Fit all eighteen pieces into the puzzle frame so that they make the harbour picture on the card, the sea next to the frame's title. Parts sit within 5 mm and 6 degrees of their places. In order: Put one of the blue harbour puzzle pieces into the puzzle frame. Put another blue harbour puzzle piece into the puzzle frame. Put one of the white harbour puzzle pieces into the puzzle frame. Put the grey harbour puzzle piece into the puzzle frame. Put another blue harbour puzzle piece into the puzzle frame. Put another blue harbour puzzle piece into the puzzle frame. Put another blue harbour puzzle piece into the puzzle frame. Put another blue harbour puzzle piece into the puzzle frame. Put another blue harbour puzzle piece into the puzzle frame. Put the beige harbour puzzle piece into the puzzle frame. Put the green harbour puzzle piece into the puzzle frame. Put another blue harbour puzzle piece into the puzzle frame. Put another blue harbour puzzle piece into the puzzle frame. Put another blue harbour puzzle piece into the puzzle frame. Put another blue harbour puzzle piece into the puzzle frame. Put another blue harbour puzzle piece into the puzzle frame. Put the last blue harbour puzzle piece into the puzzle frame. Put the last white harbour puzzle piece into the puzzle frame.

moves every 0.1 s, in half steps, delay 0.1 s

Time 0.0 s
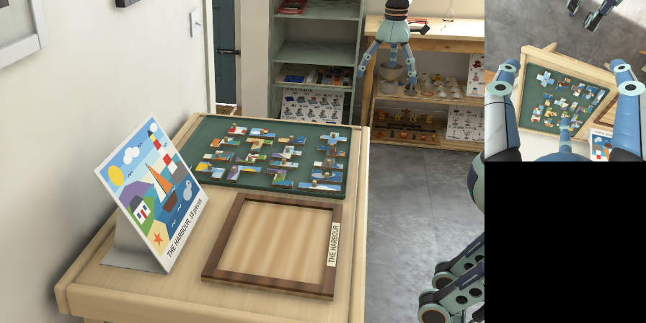C529 R602618595501600499461500408142t500418647i571541647m429541647e673518562

hold
B503502500
B510507500
B520514501
B530521502
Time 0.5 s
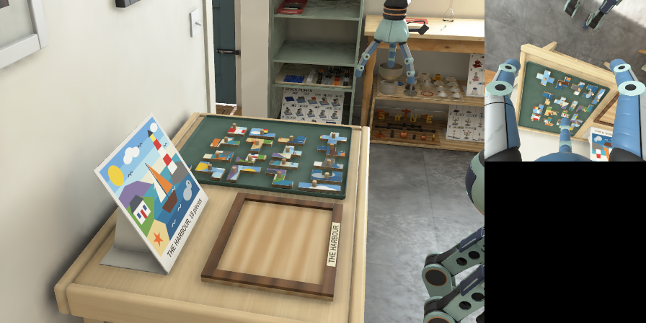C529 R600618595500600499461499408142t500418647i571541647m429541647e671518561

B538526502
B544530502
B547533502
B548534502
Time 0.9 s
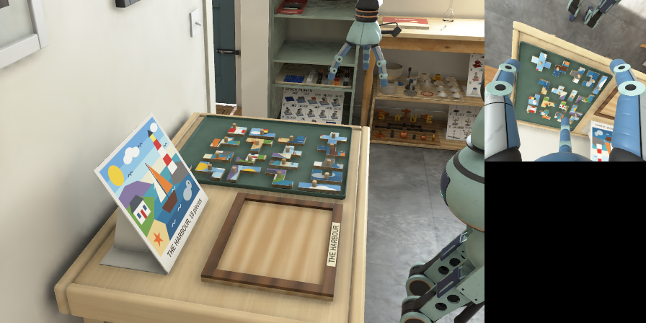C529 R578618590500600499461500408142t500418647i571541647m429541647e653518558

B547532502
B543530502
B538526502
B531521501
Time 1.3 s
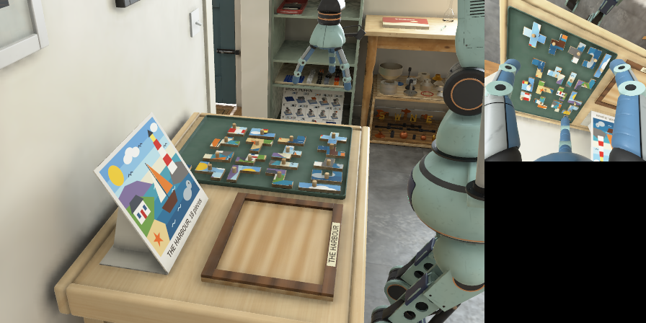C529 R554618585501600499462500408142t500418647i571541647m429541647e628518552

B522515501
B512509501
hold
hold
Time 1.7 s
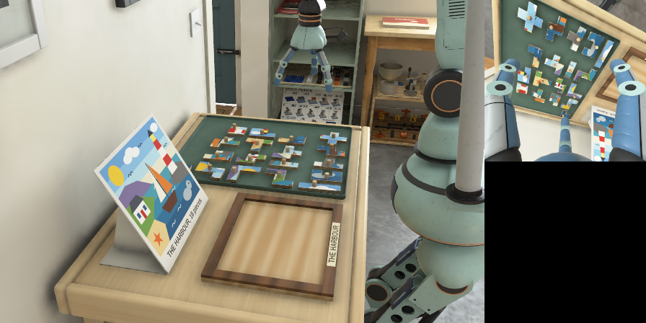C529 R543618582501600499462500407142t500418647i571541647m429541647e616518550

hold
hold
hold
hold
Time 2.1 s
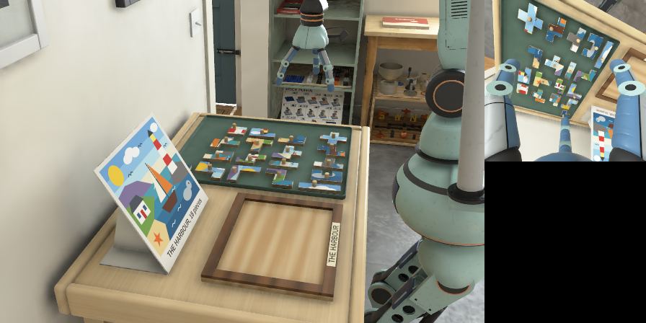C529 R544618582501600499462500407142t500418647i571541647m429541647e616518550

hold
R498500502t500504500i496498500m504498500
R496502506500498500500t500512500i490494500m510494500
R492504510500494500500i490494500m510494500
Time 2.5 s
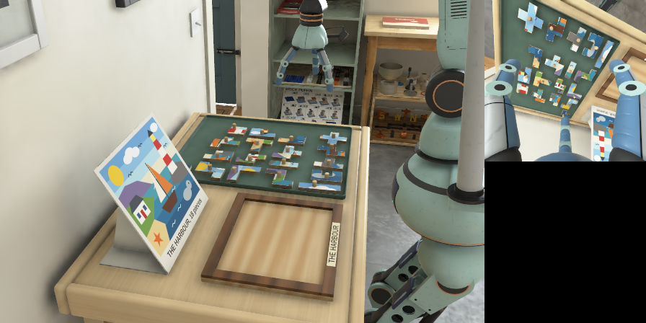C529 R544618583501600499462500407142t500421647i568539647m432539647e616518550

R488506516500490500500t500510499i491495499m509495499
R484508522500488500500t500506500i491495500m509495500
R480510526500486500500t500505500i490495500m510495500
R478516530500484500500t500505500i490494500m510494500
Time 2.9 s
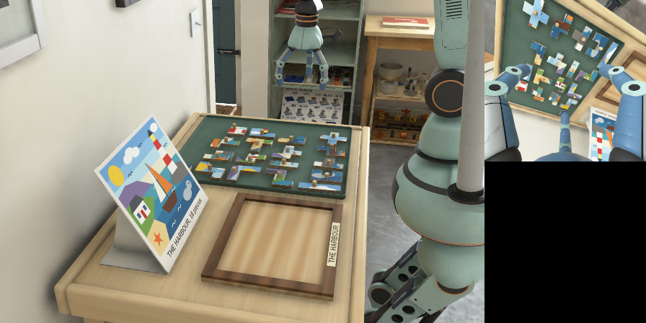C529 R541620586501600499470499405114t500433647i556532647m444532647e612519552

R476520534502484500500t500507500i490494500m510494500
R476524534502484500500t500508500i490494500m510494500
R476526534500482502500t500508500i490494500m510494500
R476530534500482502500t500508500i490494500m510494500
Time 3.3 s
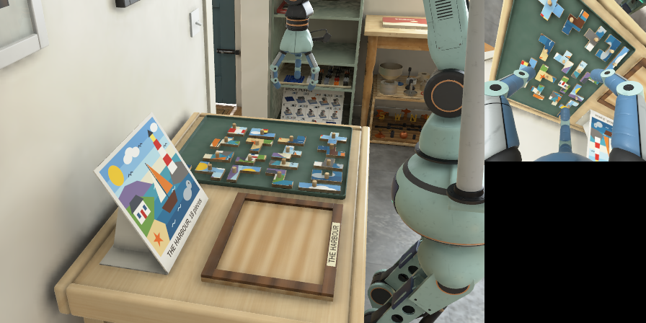C529 R535625595501600499484499401087t500443647i542524647m458524647e602521557

R476532534502482500500t500508500i490494500m510494500
R476532532502484500500t500509500i489494500m511494500
R474532532500484502500t500511500i489494500m511494500
R476534534500482502500t500512500i489494500m511494500
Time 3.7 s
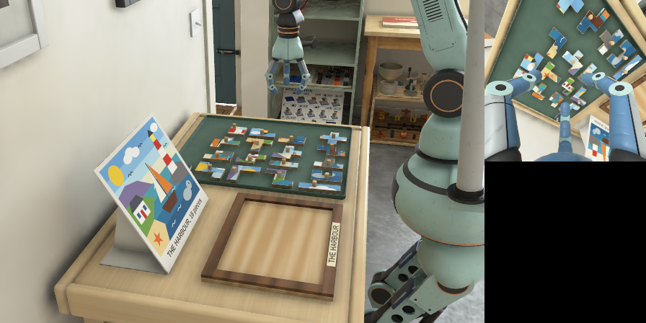C529 R531631601501600499495499400065t500452647i532518647m468518647e596524562

R476536534502482500500t500512500i489494500m511494500
R474536534502482500500t500512500i490494500m510494500
R476536532500484502500t500512500i495497500m505497500
R476538532500484502500t500513500i496497500m504497500
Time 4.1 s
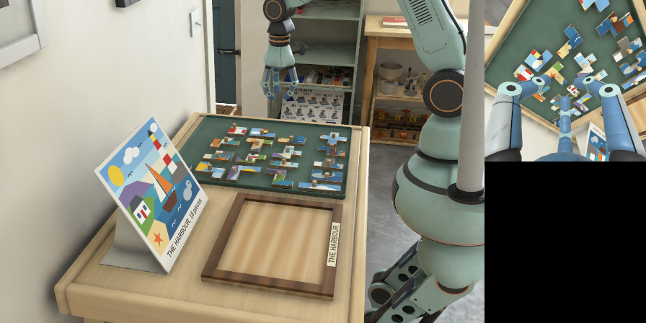C529 R525639609501600499509499400036t500467647i520511647m480511647e588529568

R476538534502482500500i499499500m501499500
R476540534502482500500t500507497i488493495m512493495
R476540532500484502500t500504500i499499500m501499500
R478542530500484502500t500508497i489494495m511494495
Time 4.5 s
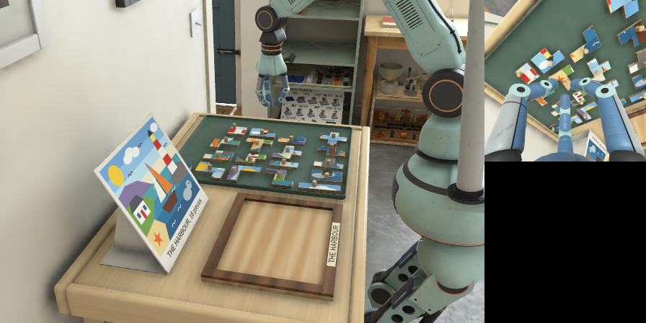C529 R520649617500600499523499403016t500480645i512507645m488507645e579537576

R480542528502486500500t500501502i504503502m496503502
R482540524502488500500t500499501
R486538518500490502500
R492532512500494502500t500499500
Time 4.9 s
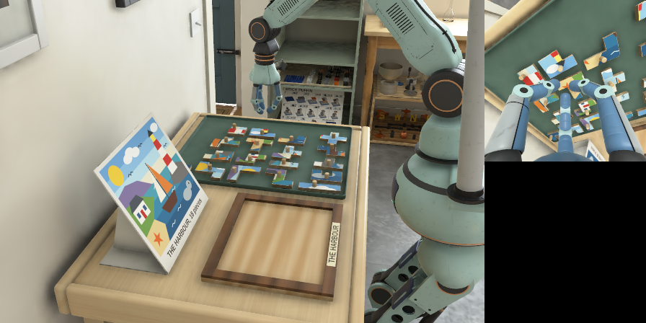C529 R516658622500600499533499405020t500481647i515509646m485509646e573544581

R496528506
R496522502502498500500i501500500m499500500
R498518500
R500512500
